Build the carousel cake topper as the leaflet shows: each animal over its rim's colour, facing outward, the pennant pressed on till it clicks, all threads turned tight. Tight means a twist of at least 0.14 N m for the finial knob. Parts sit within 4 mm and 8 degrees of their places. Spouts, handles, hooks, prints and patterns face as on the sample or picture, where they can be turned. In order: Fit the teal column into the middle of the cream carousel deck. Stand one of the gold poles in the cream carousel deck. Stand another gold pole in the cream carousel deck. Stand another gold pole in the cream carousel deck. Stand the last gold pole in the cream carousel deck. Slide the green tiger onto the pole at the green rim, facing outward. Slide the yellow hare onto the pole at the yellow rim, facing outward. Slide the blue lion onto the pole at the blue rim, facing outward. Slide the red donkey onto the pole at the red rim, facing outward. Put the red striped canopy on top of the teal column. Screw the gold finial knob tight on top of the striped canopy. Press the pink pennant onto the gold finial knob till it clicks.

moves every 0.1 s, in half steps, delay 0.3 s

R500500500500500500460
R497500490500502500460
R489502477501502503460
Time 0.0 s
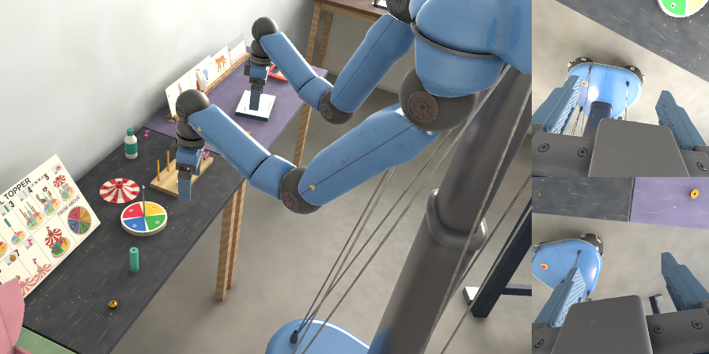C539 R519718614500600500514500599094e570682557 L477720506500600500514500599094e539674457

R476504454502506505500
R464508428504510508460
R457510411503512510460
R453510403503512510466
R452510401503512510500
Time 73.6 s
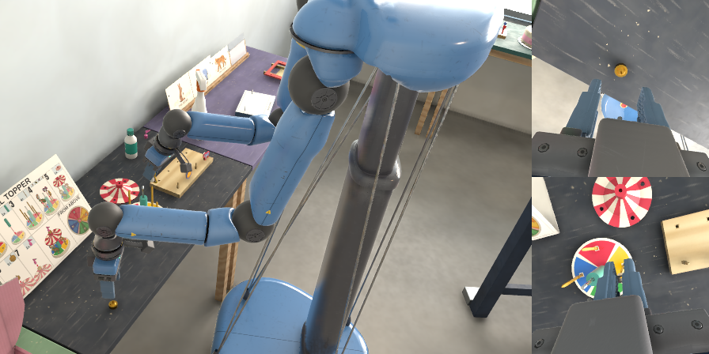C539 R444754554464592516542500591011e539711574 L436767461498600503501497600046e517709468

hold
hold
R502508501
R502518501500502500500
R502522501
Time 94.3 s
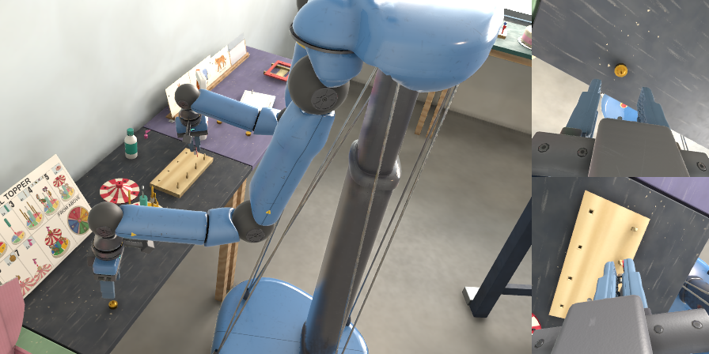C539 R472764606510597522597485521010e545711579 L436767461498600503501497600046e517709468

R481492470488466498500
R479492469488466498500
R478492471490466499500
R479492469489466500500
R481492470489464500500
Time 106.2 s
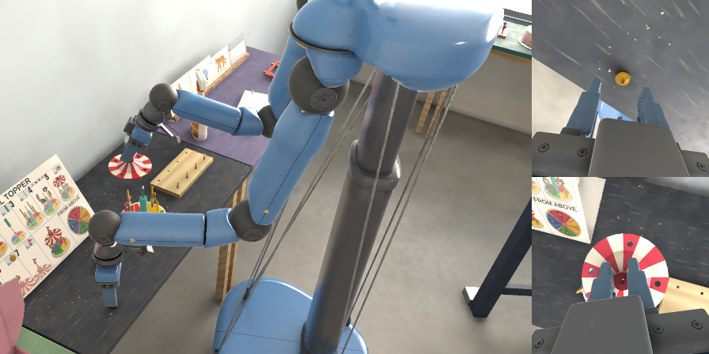C539 R430739552454589500501501600020e531710573 L436775461500600500492500600046e516709468

R515520480498504499500
R506512494
R503504499
hold
hold
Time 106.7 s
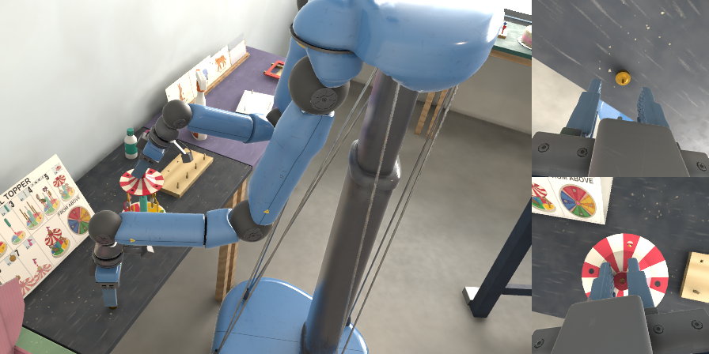C539 R438743542454589502506501600020e536711573 L436775461500600500492500600046e516709468

R500506500
R501514498
R500518500
R500516500
R502510501
hold
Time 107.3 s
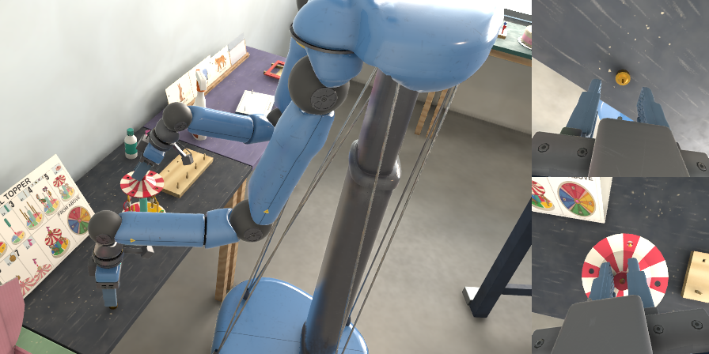C539 R438745542454589502506501600020e537711573 L436775461500600500492500600046e516709468

hold
hold
R500508500
R500518500
R500526500
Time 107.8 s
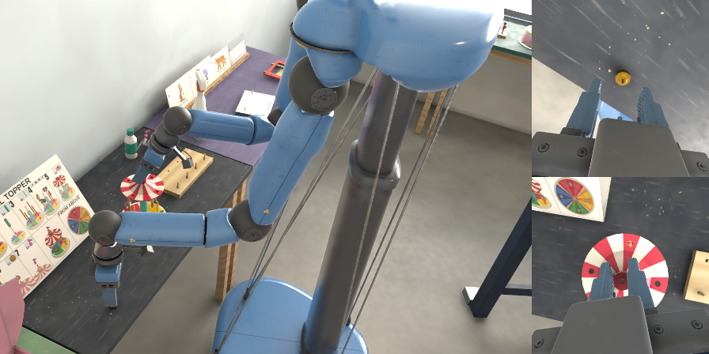C539 R438747542454589502506501600020e537711573 L436775461500600500492500600046e516709468

R500528500
R500520500
R502512501
R502508501
R500508500
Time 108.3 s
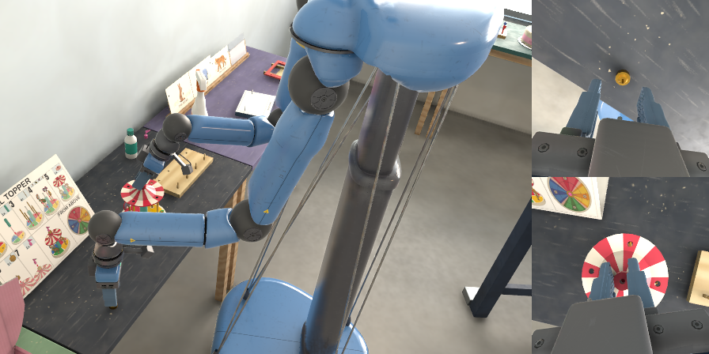C539 R438753542454589502506501600020e538711573 L436775461500600500492500600046e516709468

hold
hold
R500502500499500497500
R500500500499500496500
R502498501499500496500
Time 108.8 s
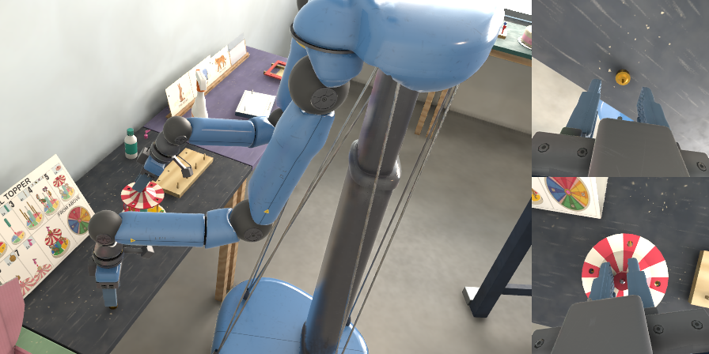C539 R438755542454589502506501600020e538711574 L436775461500600500492500600046e516709468

R503500499
R503500499499500497500
hold
R500500500500500500500
R500502500501500503500
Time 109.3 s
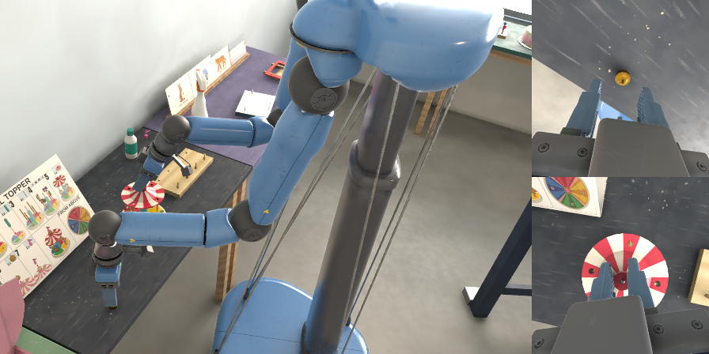C539 R439754542456590501506502600020e537711573 L436775461500600500492500600046e516709468

R503502499501500504500
R503502499501500503500
R500502500
R500504500
hold
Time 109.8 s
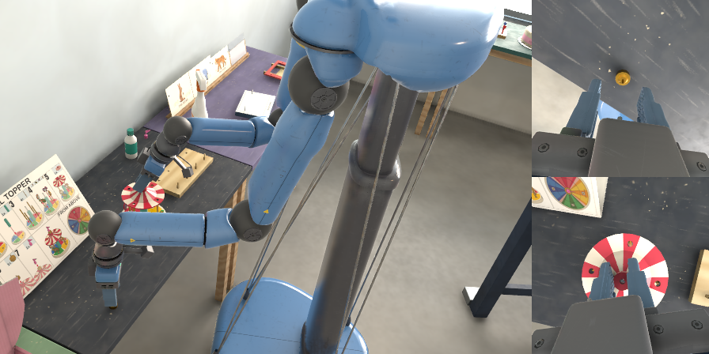C539 R439755542454589502506501600020e539711574 L436775461500600500492500600046e516709469

hold
R499502502501500496500
R497500501502500494500
R497500501502500494500
hold
R502500501
hold
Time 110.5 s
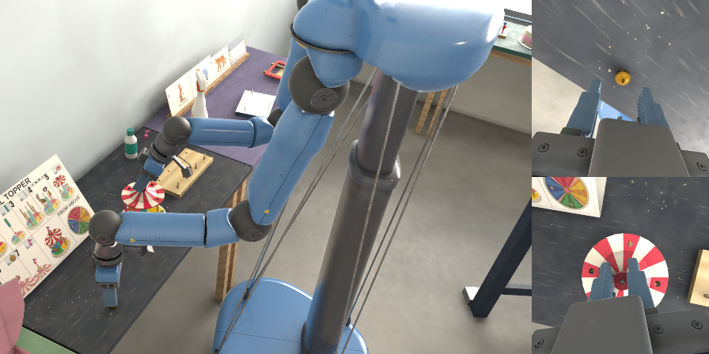C539 R438754542456590503506500600020e537711573 L436775461500600500492500600046e516709468

hold
R502500501499500504500
R502502501
R502502501499500504500
R500502500
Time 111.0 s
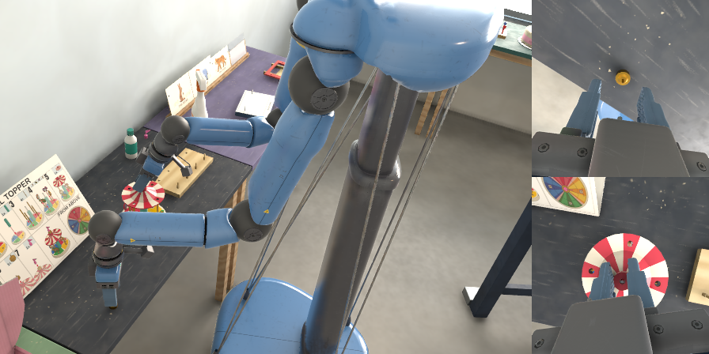C539 R439754542456590503506500600020e538711573 L436775461500600500492500600046e516709468

hold
R499504502
hold
hold
R498502499501500496500
R498500499502500494500
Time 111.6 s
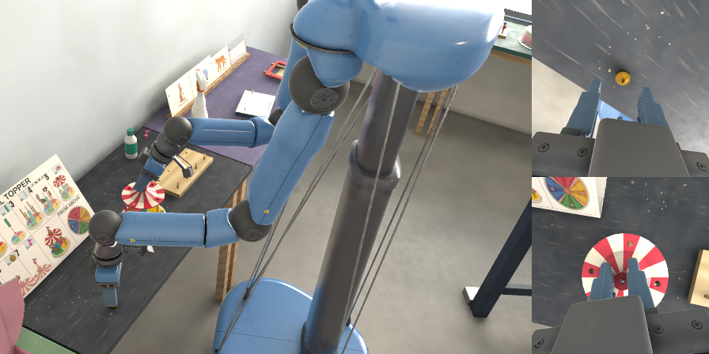C539 R439755542454589502506501600020e539711574 L436775461500600500492500600046e516709468

R498500499502496494500
R500500500501492496500
hold
hold
R502500501499500502500
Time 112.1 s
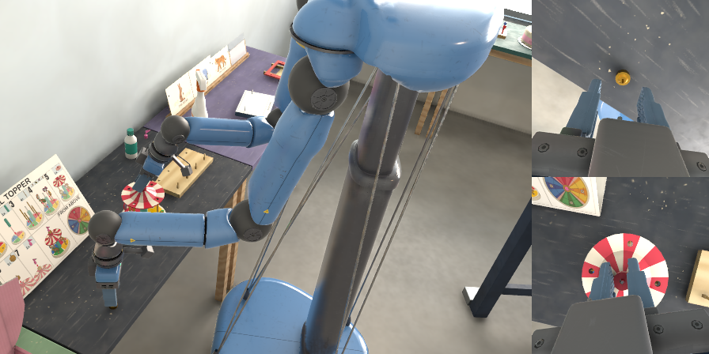C539 R438754542456590502503499600020e537711573 L436775461500600500492500600046e516709469

R502500501499500504500
R502502501499500504500
hold
R500502500499500502500
R500504500
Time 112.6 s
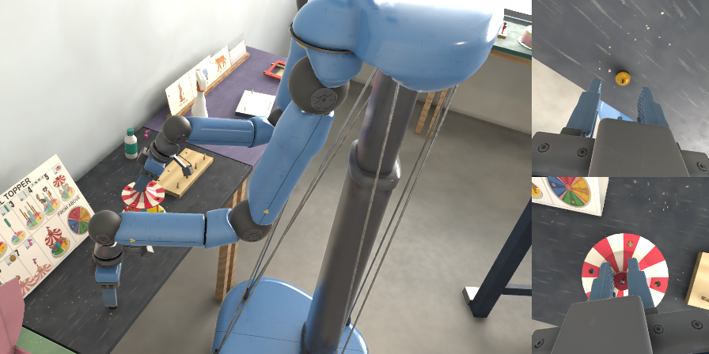C539 R439755542454589501502500600020e538711574 L436775461500600500492500600046e516709468

R500504500500500500500
hold
hold
R497502501501504496500
R497500501502508494500
R498498499502508494500
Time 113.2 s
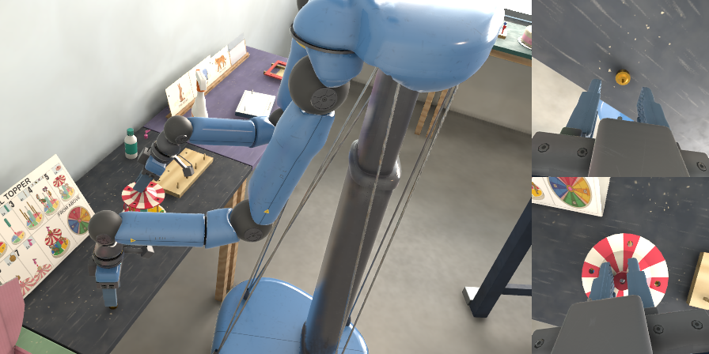C539 R439755542454589500502501600020e539711574 L436775461500600500492500600046e516709469

R500500500501508496500
R502500501501506498500
R502500501
R500500500499500502500
R502500501499500504500
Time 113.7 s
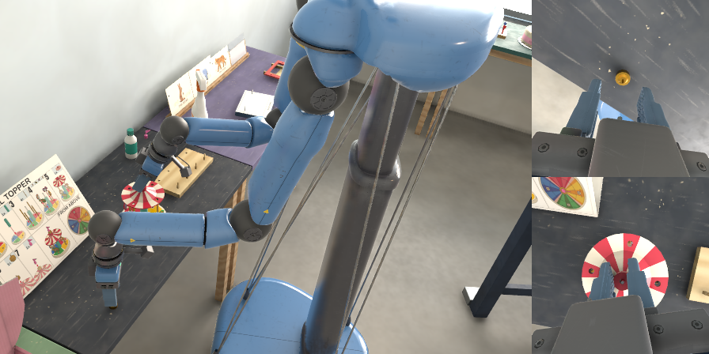C539 R439754542457590505509499600020e536711573 L436775461500600500492500600046e516709469

R502502501499500504500
R500502500499500504500
R500502500
hold
R499504502
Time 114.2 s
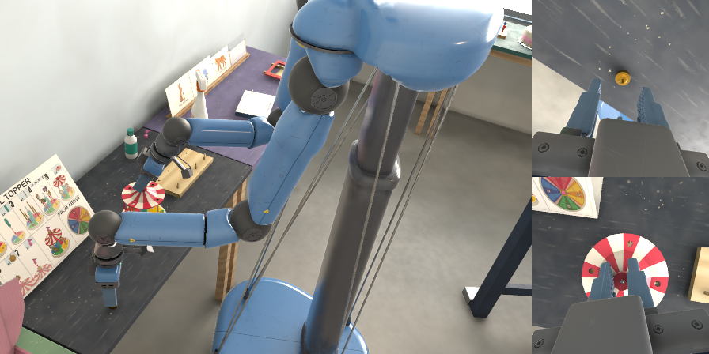C539 R439755542454589504509500600020e538711573 L436775461500600500492500600046e516709468

hold
R500504500500500500500
hold
hold
R499502502501496496500
R498500499502492494500
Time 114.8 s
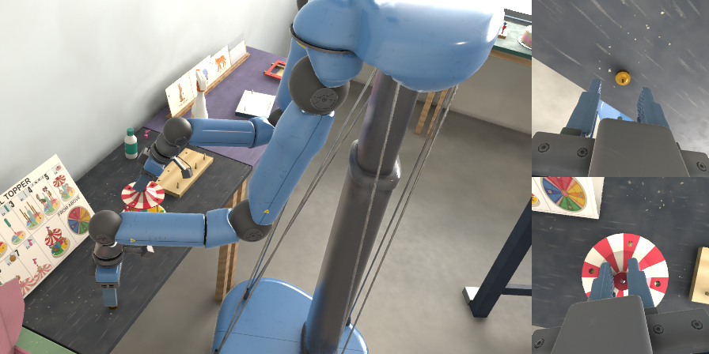C539 R439755542454589504509501600020e538711573 L436775461500600500492500600046e516709468

R498498499502494494500
R500500500
R500500500501500498500
hold
R502500501499500502500
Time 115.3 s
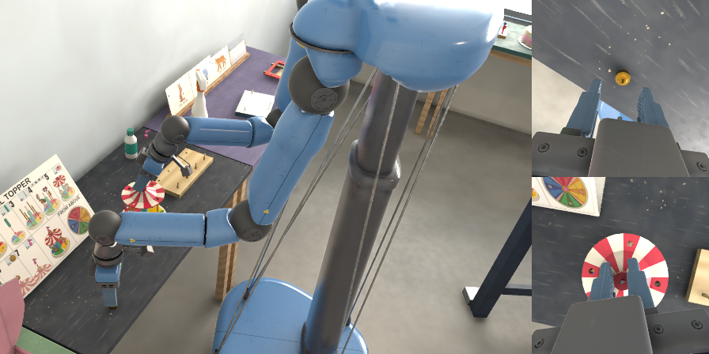C539 R438754542457590503506499600020e537711573 L436775461500600500492500600046e516709468

R502500501496500505500
R502502501
R500502500499500504500
R500502500
R500504500
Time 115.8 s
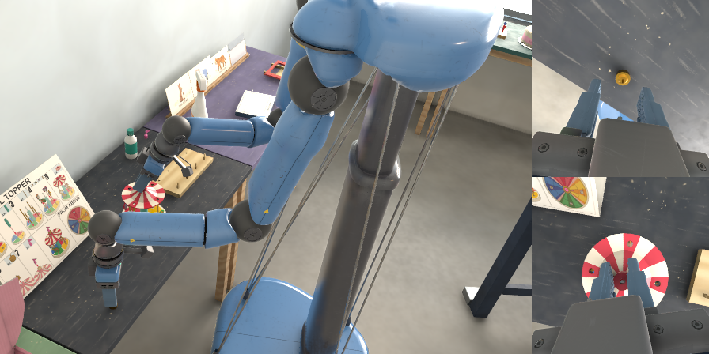C539 R439754542455589502506501600020e538711574 L436775461500600500492500600046e516709468

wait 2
R497502501501500498500
R498500499499500496500
R498498499499496496500
R501500498499494497500
R501500498498496499500
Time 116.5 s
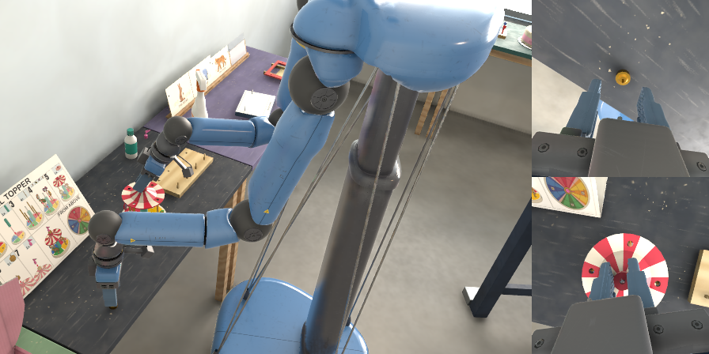C539 R439755542454589502506501600020e538711573 L436775461500600500492500600046e516709468

hold
R502500501
R502500501501500503500
R500502500
R501502498501500503500
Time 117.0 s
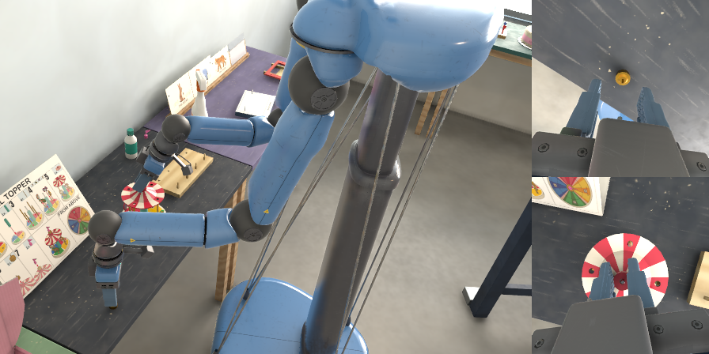C539 R439754542455590500503502600020e538711574 L436775461500600500492500600046e516709468

hold
R500504500
hold
hold
R499502502501504496500
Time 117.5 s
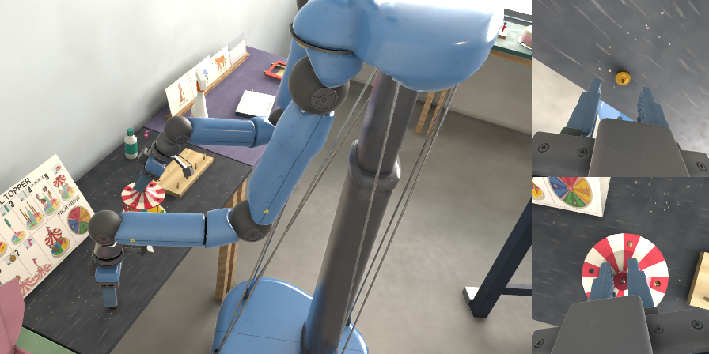C539 R439755542454589500503501600020e539711574 L436775461500600500492500600046e516709469

R499500504502506494500
R497498501502500494500
R500500500501496496500
R502500501501496498500
hold
R500500500499500502500
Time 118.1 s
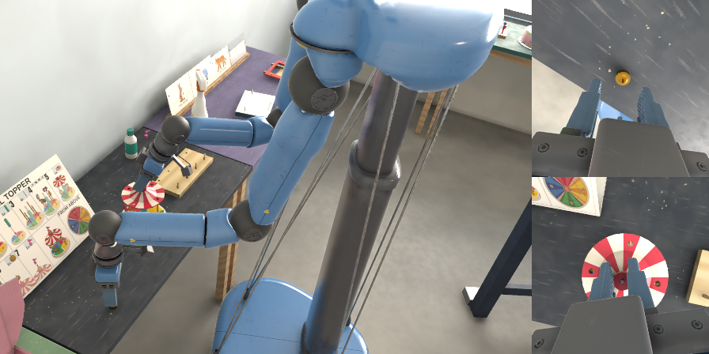C539 R438754542457590502504499600020e537711573 L436775461500600500492500600046e516709468

R502502501499500504500
R502502501499500504500
R502502501499502502500
hold
R500504500
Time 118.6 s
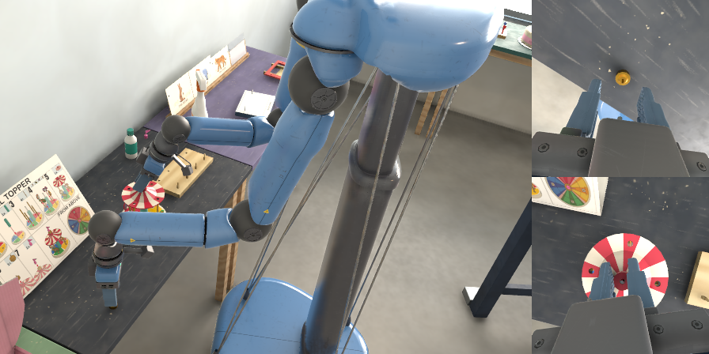C539 R439755542455589501502500600020e538711574 L436775461500600500492500600046e516709468

hold
hold
R499502502501504496500
R497500501503508492500
R497500501502510494500
R499500502501508496500
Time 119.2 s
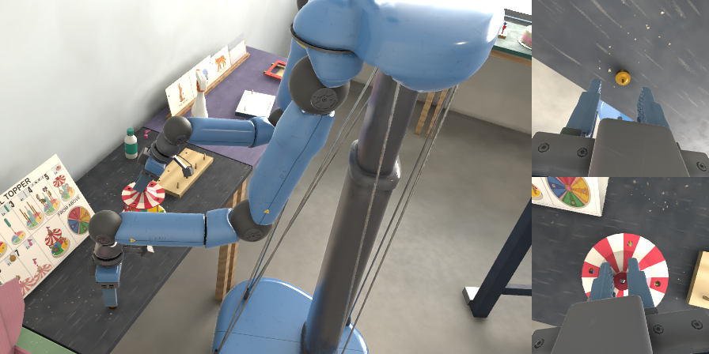C539 R439755542455589502504500600020e538711573 L436775461500600500492500600046e516709468

R502500501
hold
R502500501499502502500
R502500501499502504500
R502502501499500504500
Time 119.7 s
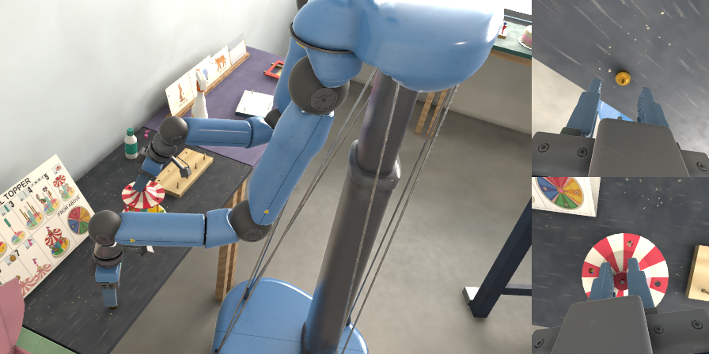C539 R439754542458590506510498599020e536711572 L436775461500600500492500600046e516709468

R502502501499498504500
R500502500
R499504502
hold
hold
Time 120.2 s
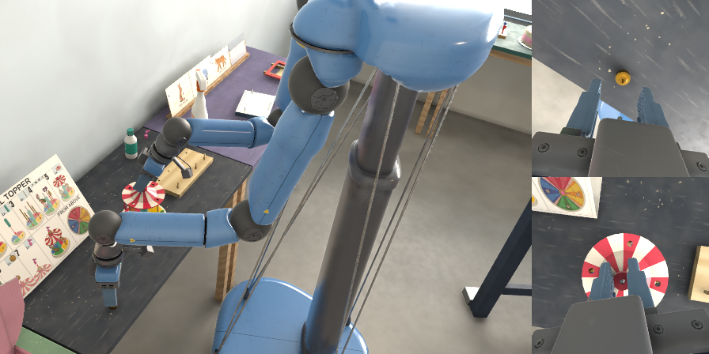C539 R439755542455589505510500599020e538711573 L436775461500600500492500600046e516709468

R498500499501498503500
R498498499502494505500
R498498499
R497498501
hold
R496500501
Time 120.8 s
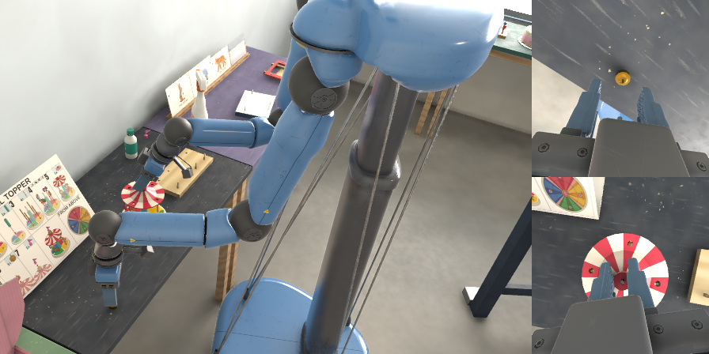C539 R439754542453588504507499600020e538711573 L436775461500600500492500600046e516709468

R498502499500498500500
R498502499499498497500
R499502502499500497500
R499502502
R500504500
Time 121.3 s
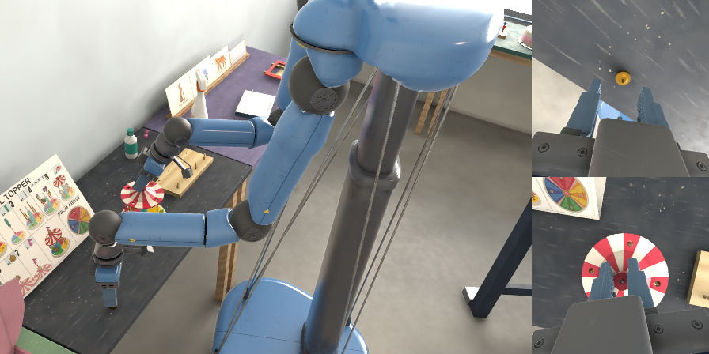C539 R438754542454589503506500600020e538711573 L436775461500600500492500600046e516709468

R500504500500500500500
hold
hold
R500500500503498499500
R502498501503498497500
R502498501503498497500
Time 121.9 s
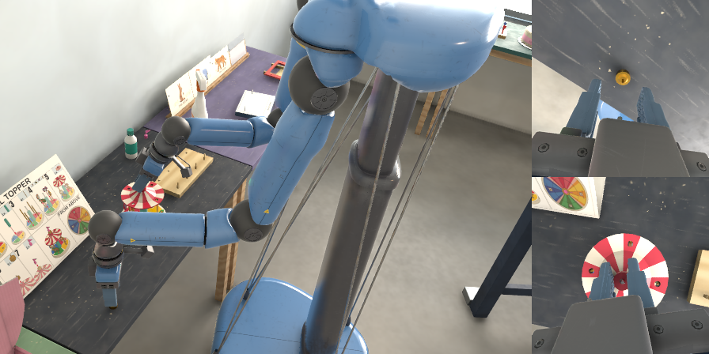C539 R438755542455589503507500600020e537711573 L436775461500600500492500600046e516709468

hold
hold
hold
R501500503499500502500
R501500503497500503500
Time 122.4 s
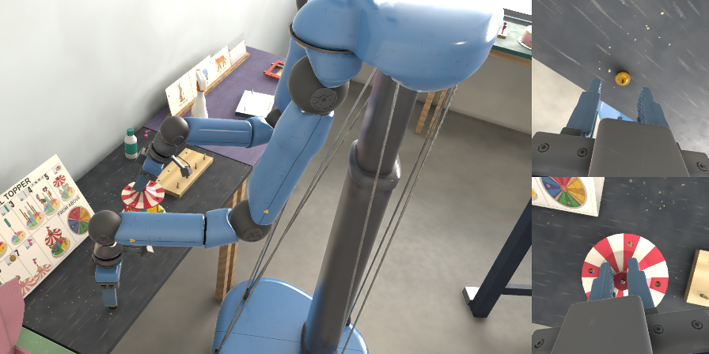C539 R438755542457590504505498600020e536711573 L436775461500600500492500600046e516709468

hold
R502500501499500502500
R500502500
hold
R500502500500500500500
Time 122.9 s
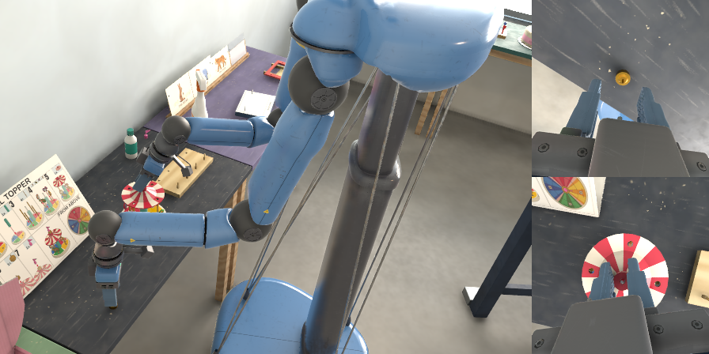C539 R439755543455589503505500600020e538711573 L436775461500600500492500600046e516709468

hold
hold
R500500500504500499500
R500500500507502498531
hold
hold
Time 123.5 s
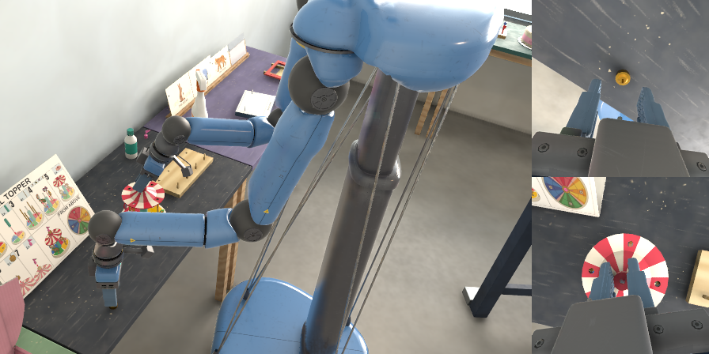C539 R439755543455589503505499600020e537711573 L436775461500600500492500600046e516709469

hold
hold
hold
hold
hold
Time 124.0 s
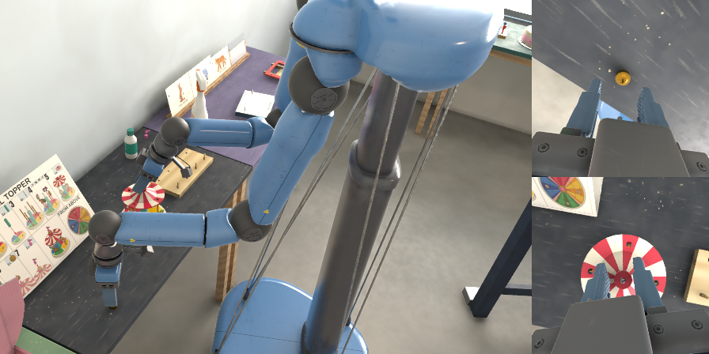C539 R439755543456590505506497600045e537711573 L436775461500600500492500600046e516709468

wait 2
R500502500493498495500 L503500510504502501461
R497504501487498494460 L509500524509506503500
L516500546516512503500
R500500500 L523502563521518505500
L525500574525520507500
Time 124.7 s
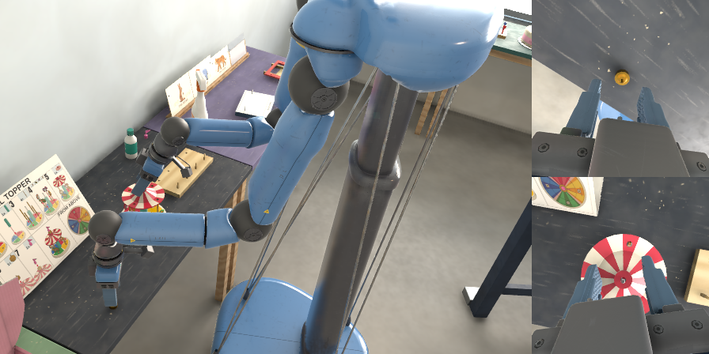C539 R438755543458591502505500600051e536711573 L437775463499600502493498600046e517709469

L527500579526520509500
L527500579526520509500
L527500579528520510500
L528500578528520512500
L528498578527520514500
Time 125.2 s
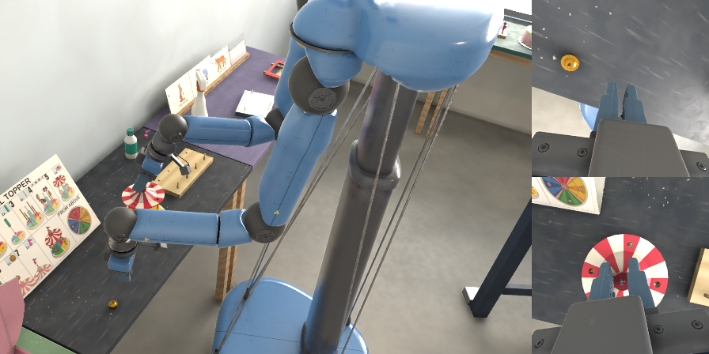C539 R438755543458591500505502600020e536711573 L443775481495597523511477597004e526711470

L527498579527520514500
L527498579526518516500
L528498578526518516500
L528498578526518517500
L528498578528516518500
